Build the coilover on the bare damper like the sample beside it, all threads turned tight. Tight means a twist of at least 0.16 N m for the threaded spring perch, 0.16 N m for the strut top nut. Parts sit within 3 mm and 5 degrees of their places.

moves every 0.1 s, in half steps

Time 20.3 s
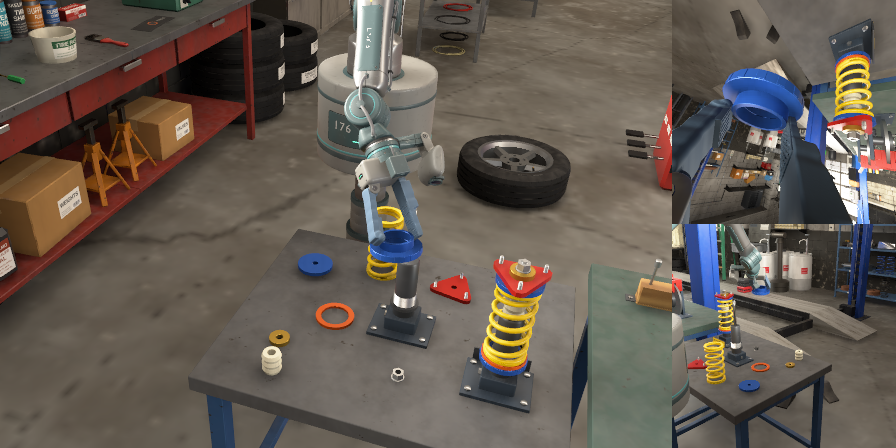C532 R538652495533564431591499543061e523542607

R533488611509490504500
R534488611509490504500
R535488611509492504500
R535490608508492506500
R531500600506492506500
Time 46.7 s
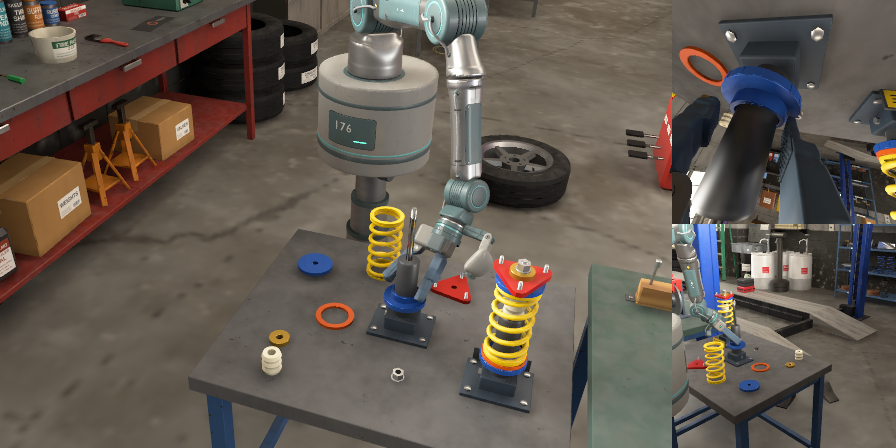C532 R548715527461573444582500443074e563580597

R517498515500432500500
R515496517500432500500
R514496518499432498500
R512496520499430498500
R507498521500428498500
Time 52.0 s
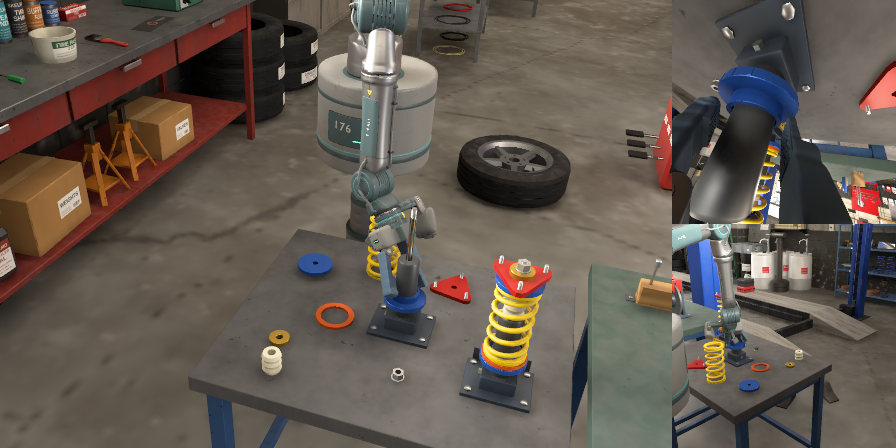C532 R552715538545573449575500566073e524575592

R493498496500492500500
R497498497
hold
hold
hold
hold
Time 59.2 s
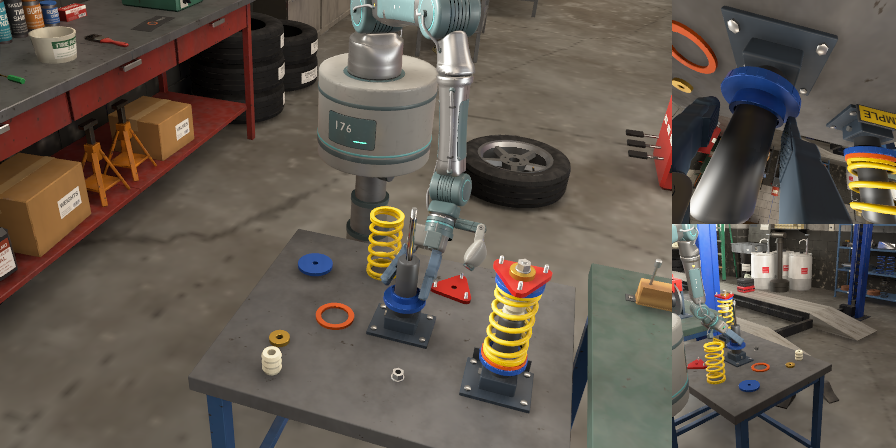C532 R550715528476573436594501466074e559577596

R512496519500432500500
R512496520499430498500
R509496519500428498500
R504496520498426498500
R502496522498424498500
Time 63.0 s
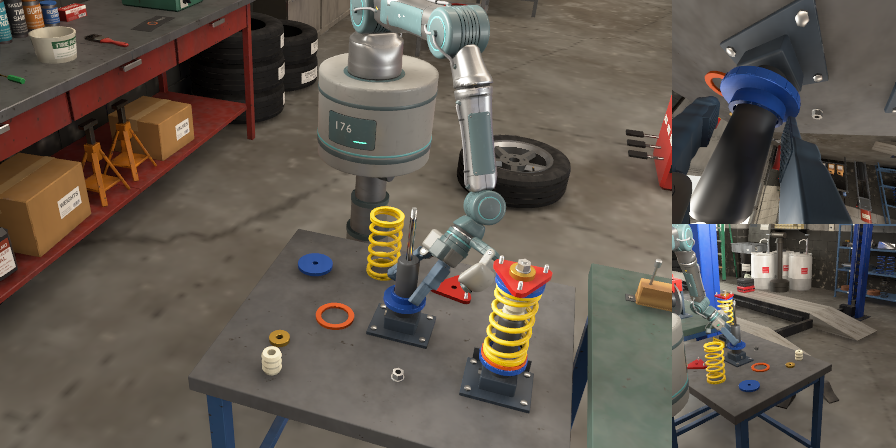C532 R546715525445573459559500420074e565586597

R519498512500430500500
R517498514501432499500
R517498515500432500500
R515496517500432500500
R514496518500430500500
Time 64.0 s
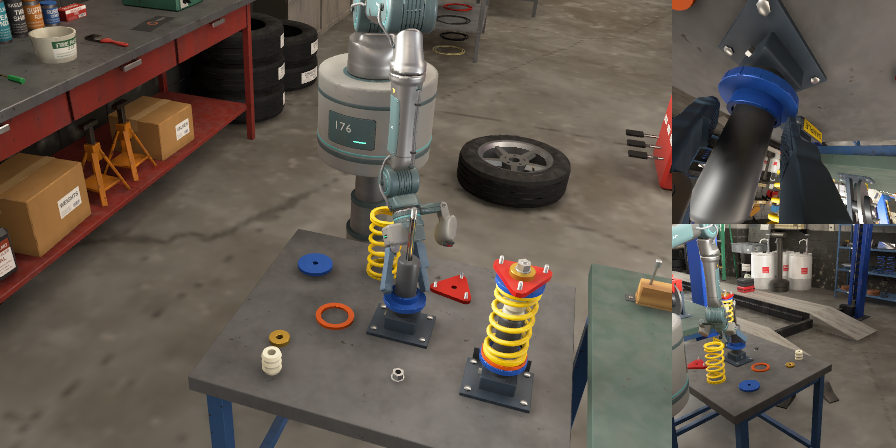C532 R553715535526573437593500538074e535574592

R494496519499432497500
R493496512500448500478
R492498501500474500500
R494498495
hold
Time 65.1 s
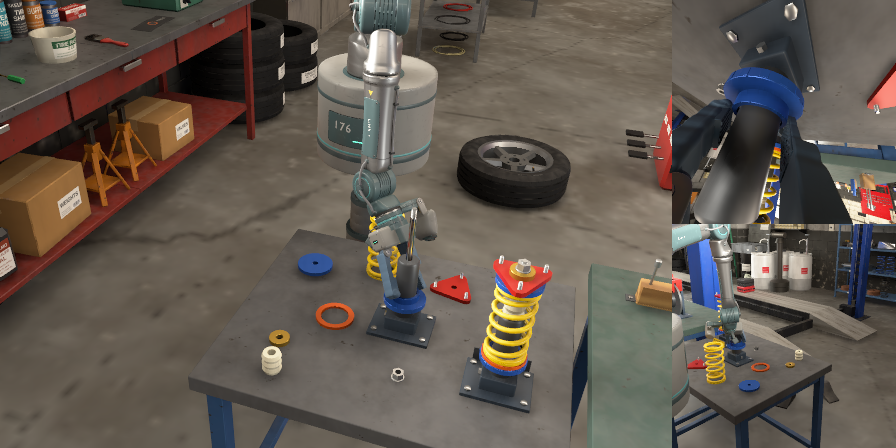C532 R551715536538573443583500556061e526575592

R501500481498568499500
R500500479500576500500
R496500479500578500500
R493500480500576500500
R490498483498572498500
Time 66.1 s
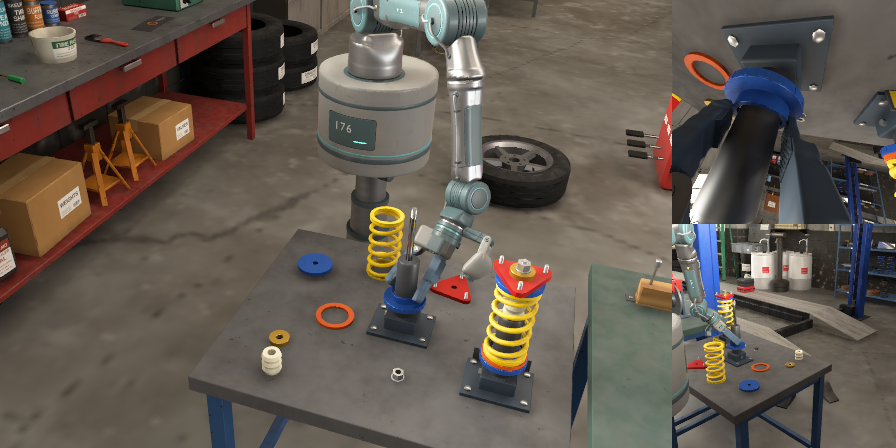C532 R546715527452573452572501430061e563581597

R479498497496568501500
R477498498497572500500
R482500502497562500500
R487500503497542501513
R500498500497504501500
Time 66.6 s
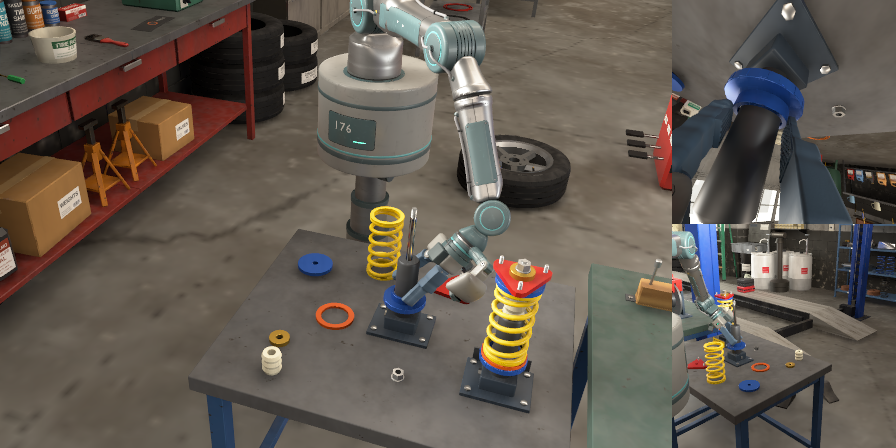C532 R542715526434573482527501404061e564595595

R512496495496466501500
R518494495496442499500
R521494502500432500500
R520496509500430500500
R520498513500430500500
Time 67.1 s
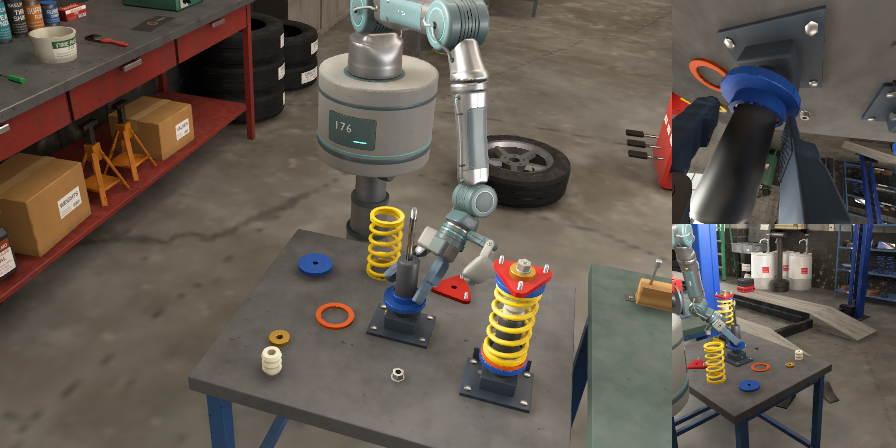C532 R547715526454573449574500433074e565583597

R517498514500432500500
R517496515500432500500
R515496514502432499500
R512498519501430497500
R512496519499430498500
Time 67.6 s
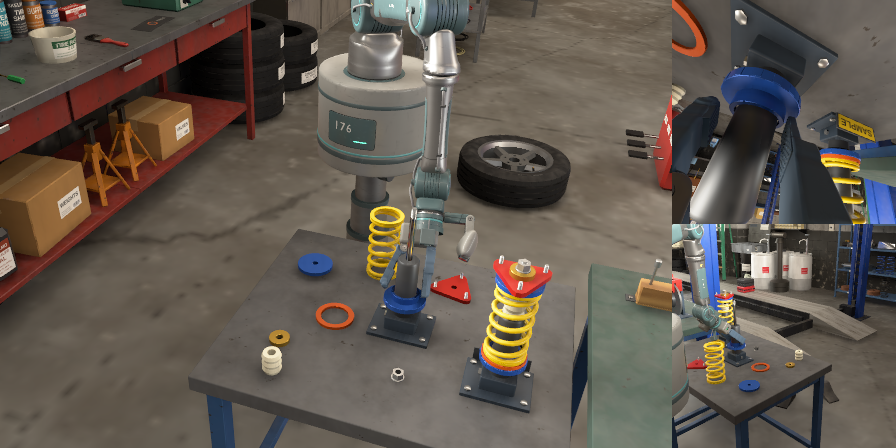C532 R551715531494573432600500491074e553575595

R509496521500430498500
R507496522498426498500
R502496522498422498500
R499496522499426498500
R497496518500434500500
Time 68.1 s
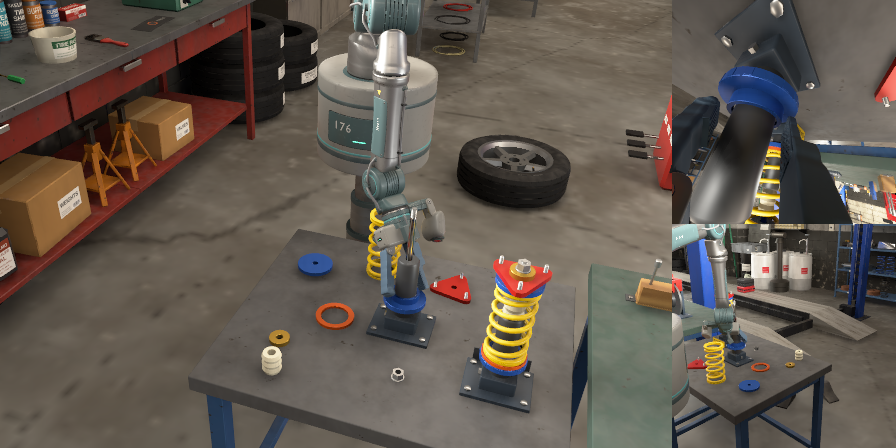C532 R552715537538573443584500555074e530575592

R495496513500448500478
R490498503498472499500
R491500498
R497498497
hold
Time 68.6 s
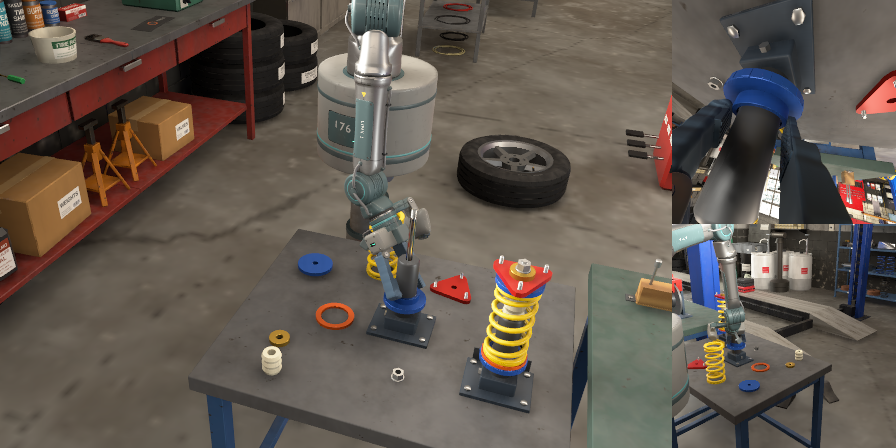C532 R551715537547573451572500569061e522576592

hold
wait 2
R504498496500516500500
R504498490500534500500
R506498484500552500500
R503500480500568500500
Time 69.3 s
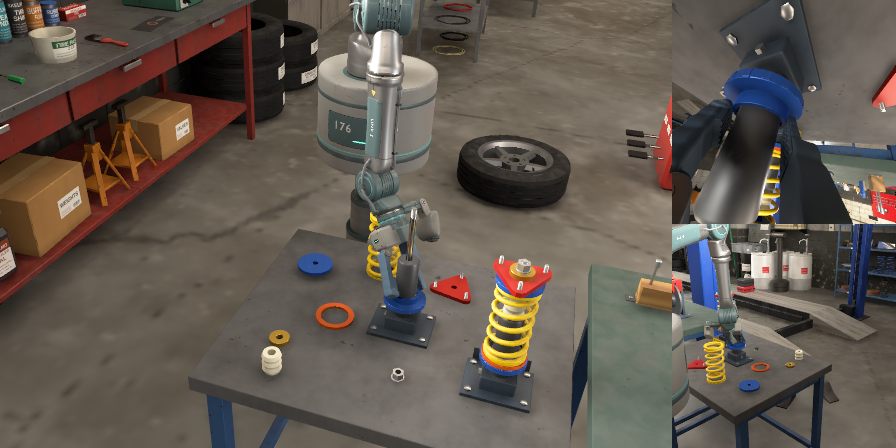C532 R551715535534573441587501550061e530575592

R501500478500576500500
R496498477499576497500
R493498480499574498500
R490498481498572498500
R487498485498568498500
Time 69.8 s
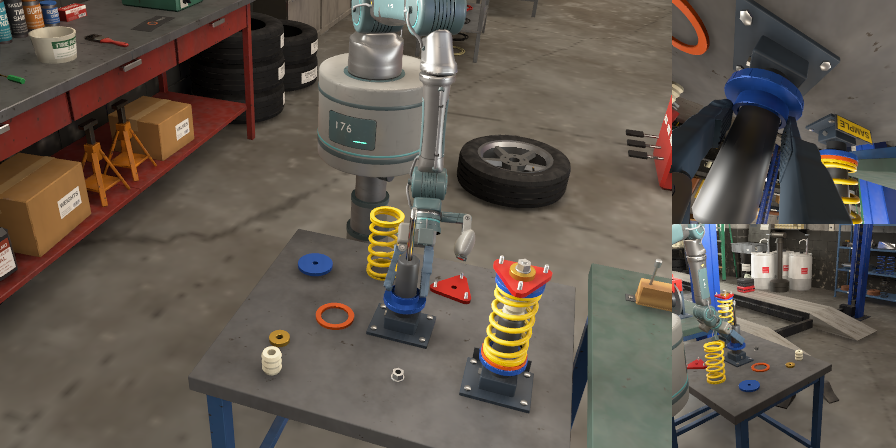C532 R550715530486574434598501481061e554576595

R485498486498566498500
R484498488496566499500
R482498489496566500500
R481498493496564500500
R478498495496568501500
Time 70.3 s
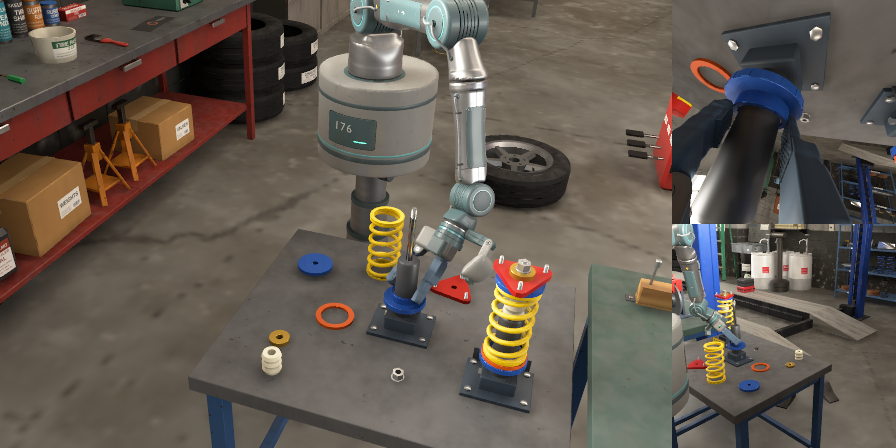C532 R546716527449573455567501426061e564583597

R476498497494572500500
R480498501496562499500
R485498504496542500513
R498498499496504500500
R510496495496466501500
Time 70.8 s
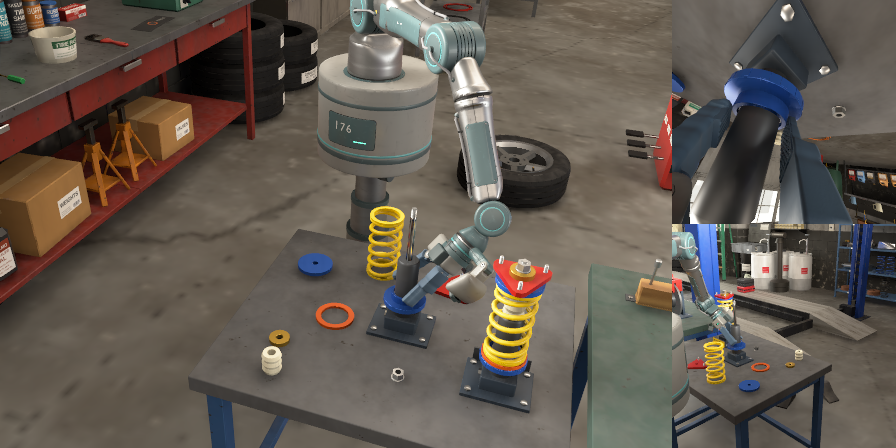C532 R542716526435573481529501404070e564595595

R520494496496442501500
R521494502498432499500
R521496507500428500500
R519498512500430500500
R517498514500432500500
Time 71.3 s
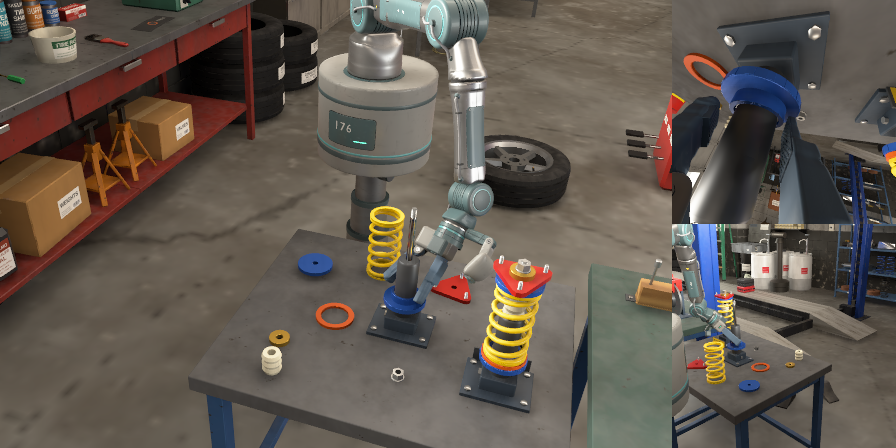C532 R548715526457573446578500438074e563581597

R517496515500432500500
R516496516499432498500
R514498518499430498500
R512498519500430500500
R509496519500430500500
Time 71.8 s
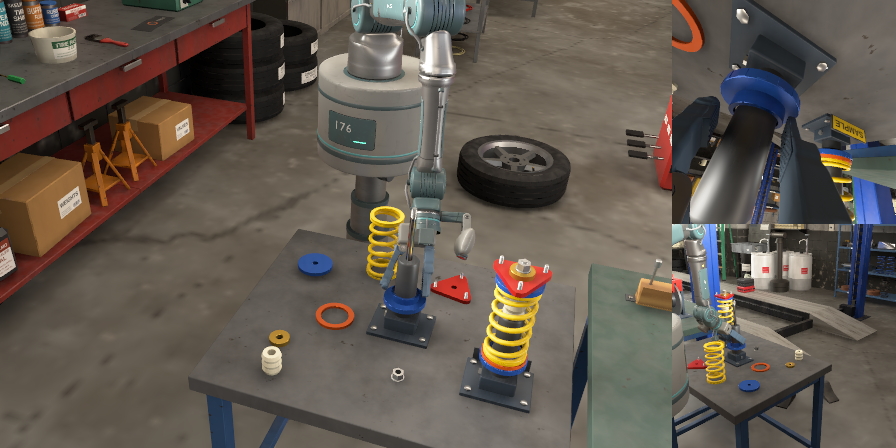C532 R552716531498573432600501497074e550575594

R506496520500426498500
R502494522500422498500
R498494522499426498500
R497496518499434497500
R495498513498448499478
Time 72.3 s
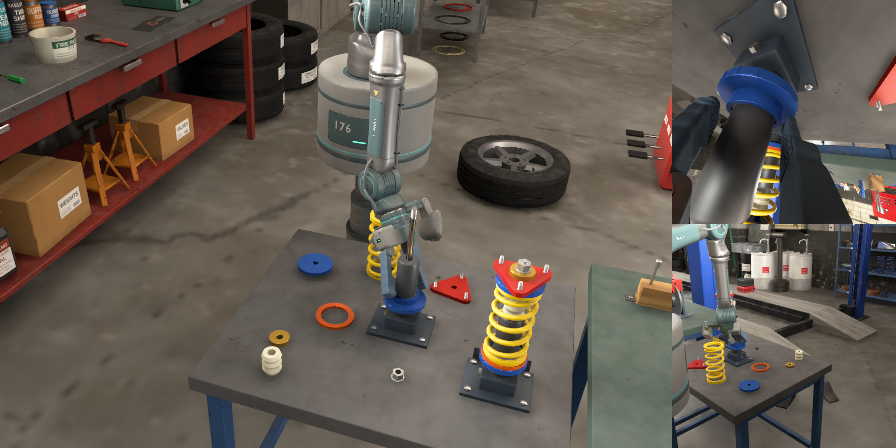C532 R553716537541573446580500560074e527575592

R490498503498472499500
R491498495
hold
hold
hold
hold
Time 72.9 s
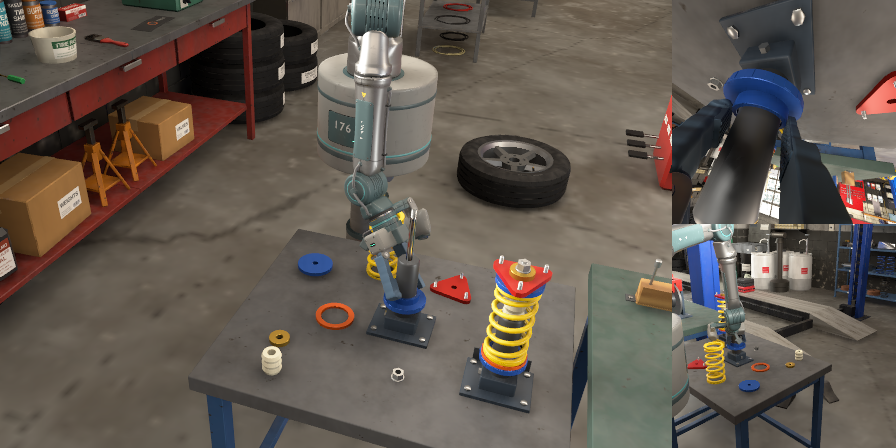C532 R551716537547573451572500569062e522576592

R504498496500514500500
R505498491500530500500
R505498485500546500500
R503498482500560500500
R501498479500568500500
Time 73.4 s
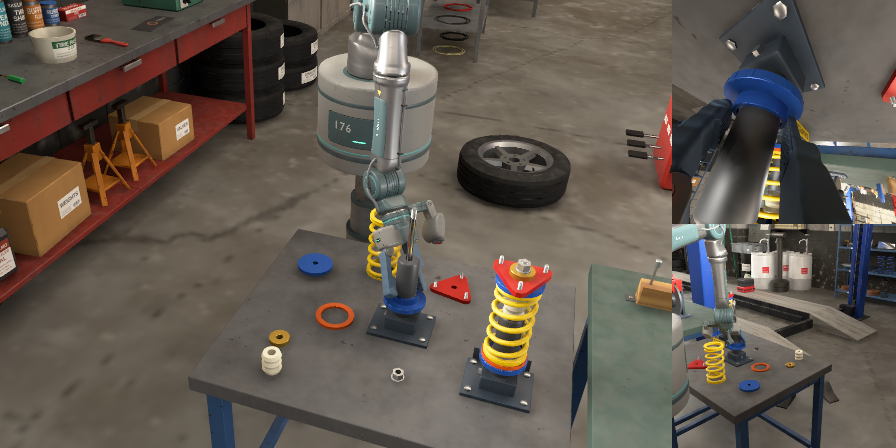C532 R551716535528573438591500541062e533575592

R498498479500568500500
R495498482498568499500
R491498480498570500500
R489498484498568500500
R486498485498566500500
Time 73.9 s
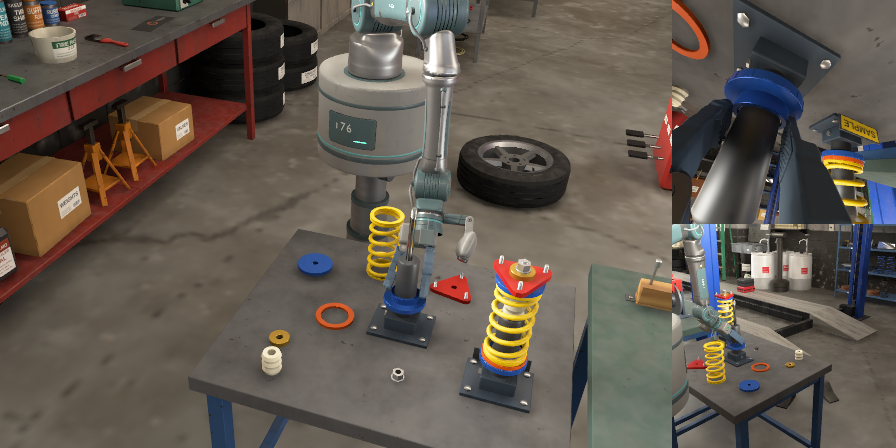C532 R550716530484573434597501477061e555576595

R484498485498568498500
R481496488495568498500
R479496490495568498500
R478498493496570501500
R479498497499572501500
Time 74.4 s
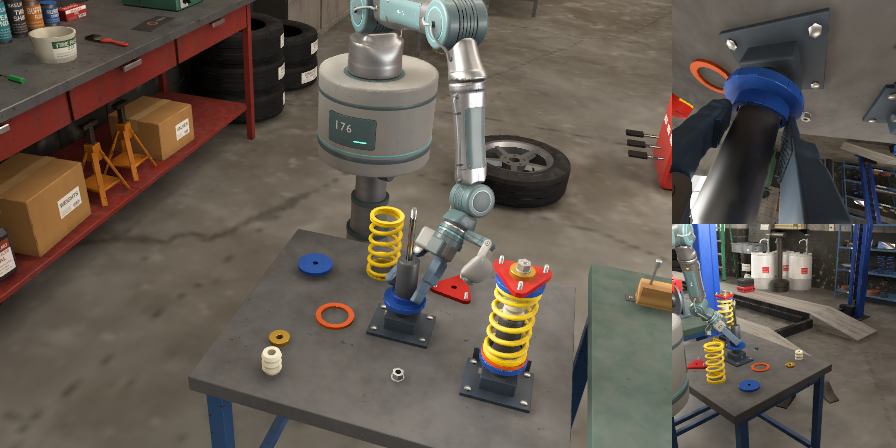C532 R546715526449573455566500425062e564583596

R502496504500490500500
hold
R506498505501472498500
hold
R499498501
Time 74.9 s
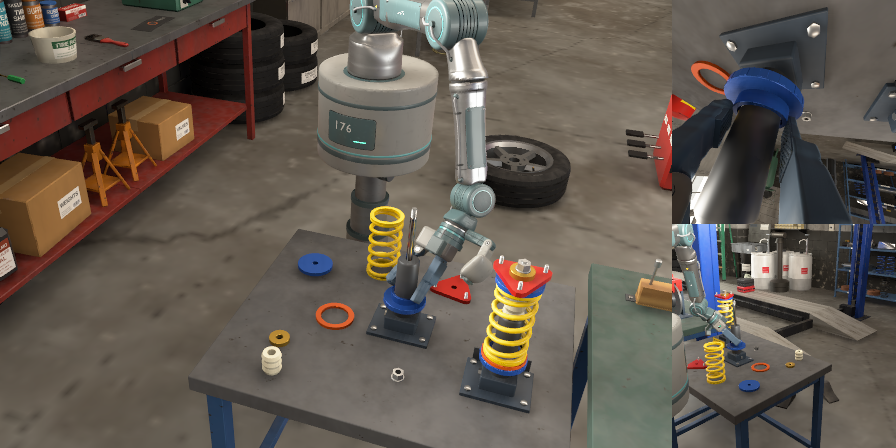C532 R546715527451573453569499428061e564582597

hold
R497500500501504501500
R494504500501512501500
R492504500501520501500
R492504501500526503500
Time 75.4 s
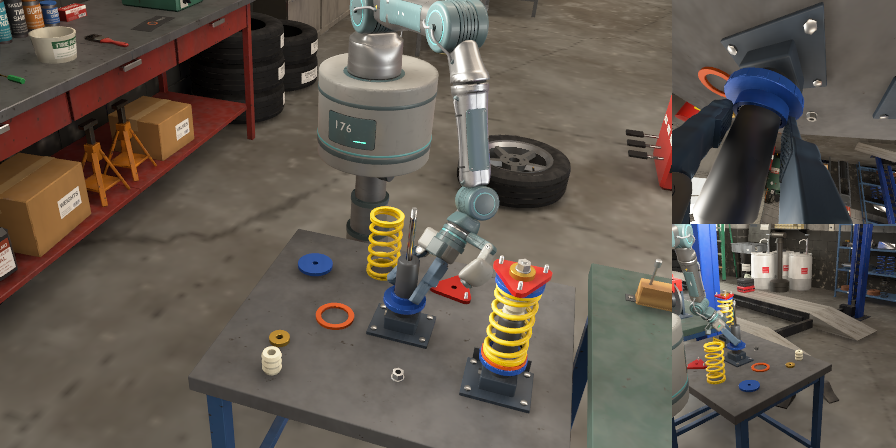C532 R545715526446574459561500420061e564584596

R490504500500530503500
R490502500500530500500
R492502502500524500500
R494502503497518501500
hold
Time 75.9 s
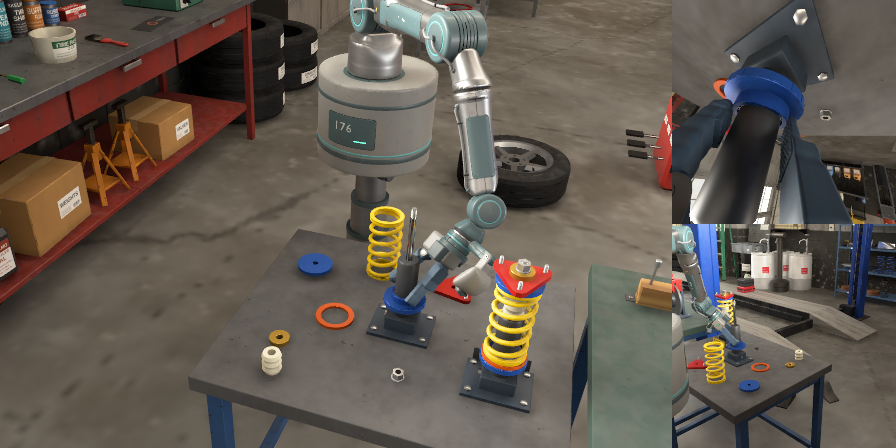C532 R544716526439573470545501411061e565590596

hold
R498500504500506500519
hold
hold
hold
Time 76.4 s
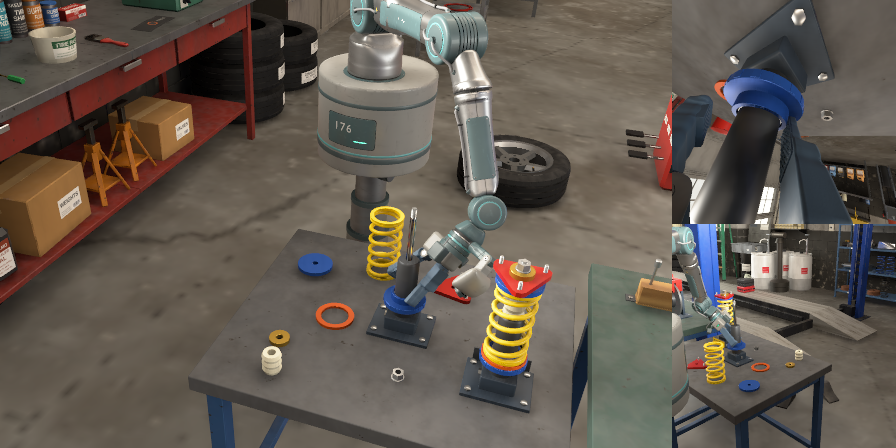C532 R543716526438573471543501410080e565590596

hold
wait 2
R501496503
R502494501
R508486502
R518474504
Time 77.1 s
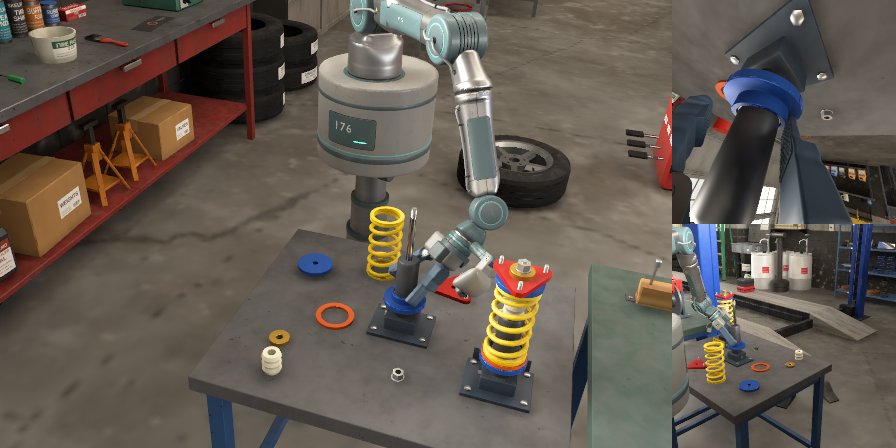C532 R544715526438573472542501409080e565590596

R532458513
R542442518
R541428520498494499500
R532418516501488498510
R519406507502482496500
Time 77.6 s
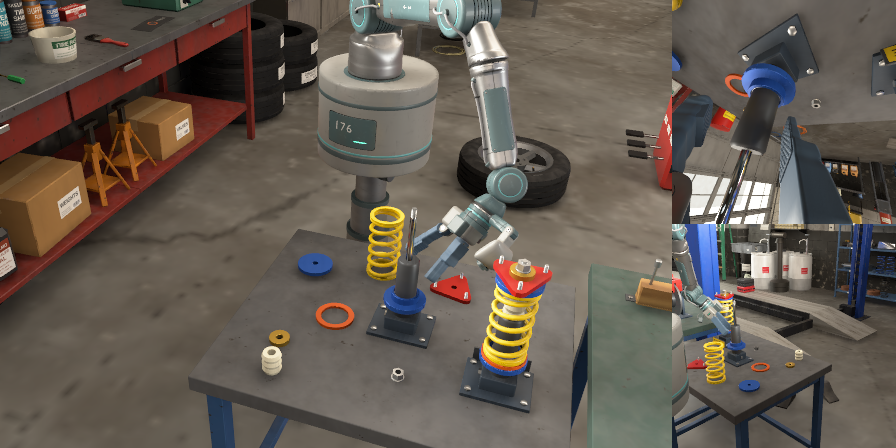C532 R554699529440573468547500412080e570574601

R509398500502476496500
R504392498500470496500
R504392498501470496500
R504392498504470495500
R505392497505470497500
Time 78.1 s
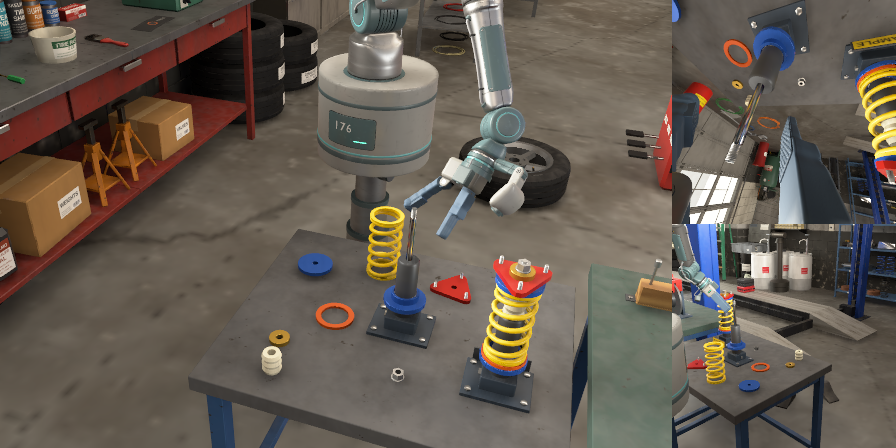C532 R556671528454576455569499427090e564546611

R504390496504470496500
R503392497502470496500
R500394497499470496500
R498400497498470497500
R481420489499472498500
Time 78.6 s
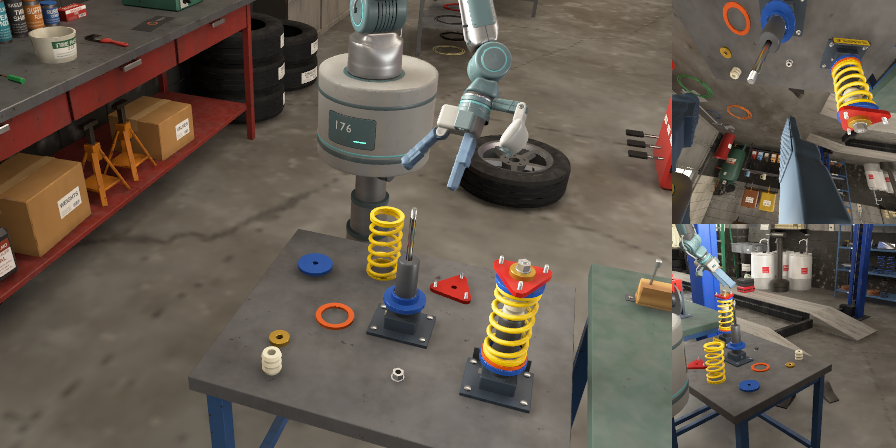C532 R557643527471578444587497451090e553524626

R459446478501474497500
R433478468500478496500
R414500463500482496500
R407510462500482496500
R405510463498482494500
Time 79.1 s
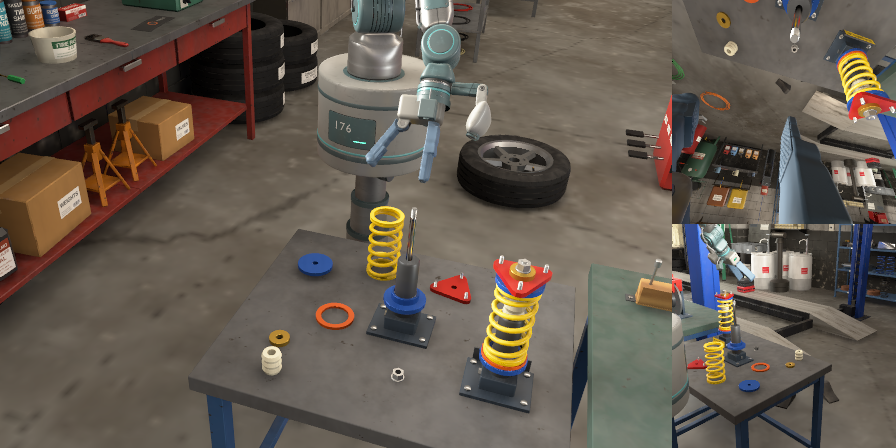C532 R539638518486579440595494470090e539521625

R403510463495484498500
R405510462494486502500
R414516466494482500500
R425526477493480496500
R447544501497478495500
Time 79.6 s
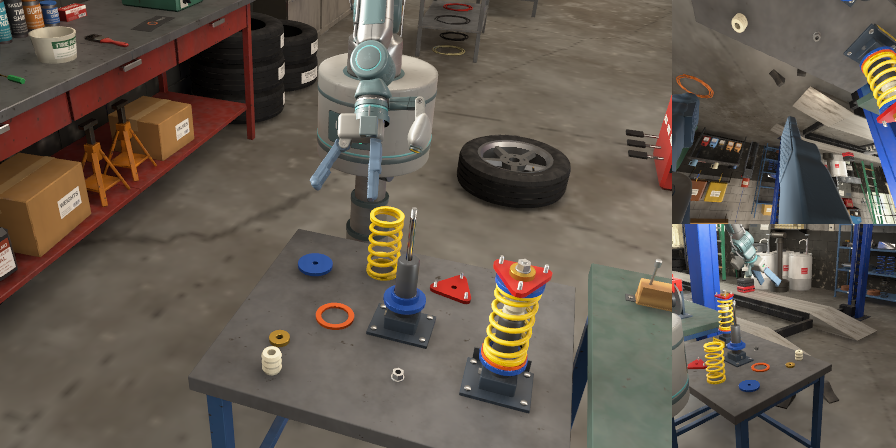C532 R515643508499576435599491487090e522528618

R470562523499476496500
R489580541502474498500
R498590551504474498500
R502594554504474498500
R504592554502474498500
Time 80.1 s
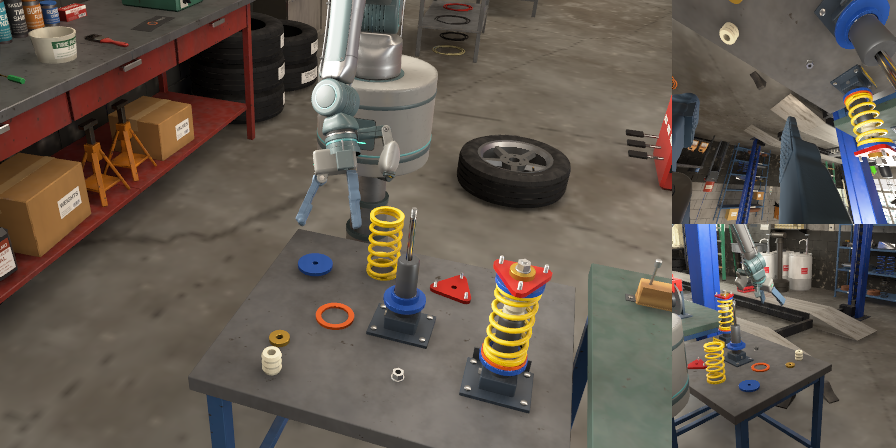C532 R511666518516577439599488511090e512538611

R501592554502474498500
R501592554500474498500
R502592555498476498500
R501592555498476498500
R501592553500476498500
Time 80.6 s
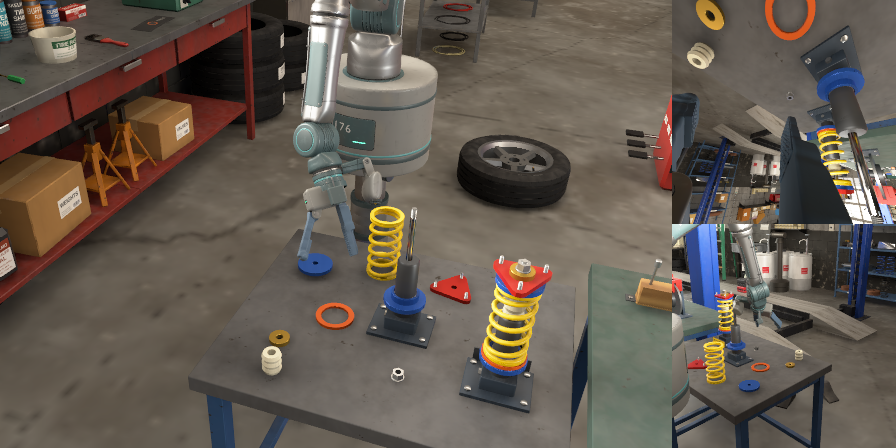C532 R511692531532577444593487535090e502555604

R501592554502476499500
R503592555500474500500
R501590553500474500500
R501586550500476500500
R500578547501480498500
